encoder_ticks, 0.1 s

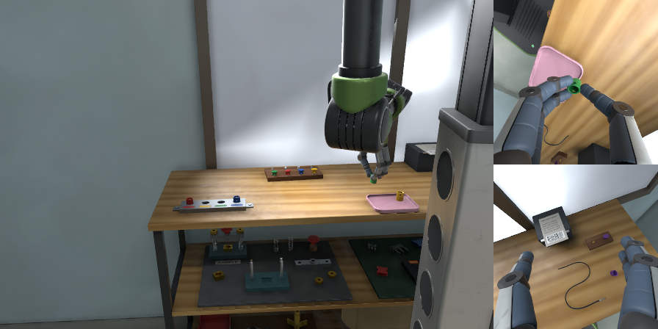R joints 2 -3 106 43 -64 70, 606 -175 203, 71 -6 -71, -9 -100 0, 126, tips 0 -75 146, 12 74 147, -12 74 147. L joints -19 -4 99 -29 -74 -121, 464 126 83, -5 -8 -100, 80 59 -8, 10, tips 0 15 145, 12 -13 147, -12 -13 147. Torso joints 736. Base. Camera -615 285 494, 92 18 -34, 18 -98 -3
2068,2013,3253,2539,1325,2849,126,0,-75,146,12,74,147,-12,74,147,1827,2003,3172,1723,1210,676,10,0,15,145,12,-13,147,-12,-13,147,736,0,0,2048

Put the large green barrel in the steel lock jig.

2067,2013,3253,2538,1325,2849,126,0,-75,146,12,74,147,-12,74,147,1914,1950,3243,1698,1255,715,0,0,12,144,12,-11,146,-12,-12,146,736,0,0,2048
